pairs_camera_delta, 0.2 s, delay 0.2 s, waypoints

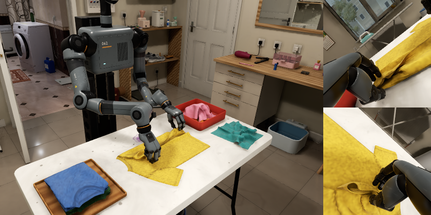R -54 229 1145, -21 79 58, 66 55 -51, 22, tips 17 28 123, 25 66 125, 6 66 125, -13 40 67. L 91 117 1404, 26 96 12, -64 8 76, 28, tips 17 -25 123, 26 -69 125, 6 -69 125, -13 -40 67. Base. Camera 735, 4 -90 -43

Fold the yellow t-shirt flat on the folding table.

R: position x=+0 y=-1 z=+0 rotation rx=-0.2 ry=+0.0 rz=-0.1 grip=-11 thumb thumb_x=+1 thumb_y=+8 thumb_z=-1 index index_x=+0 index_y=-6 index_z=-2 middle middle_x=+0 middle_y=-6 middle_z=-2 ring ring_x=+0 ring_y=+0 ring_z=-2 | L: position x=+0 y=-1 z=+0 grip=-11 thumb thumb_x=+1 thumb_y=-9 thumb_z=-1 index index_x=+0 index_y=+6 index_z=-1 middle middle_x=+0 middle_y=+5 middle_z=-2 ring ring_x=+0 ring_y=+0 ring_z=-1 | base forward=+0 left=+0 turn_left=+0.0
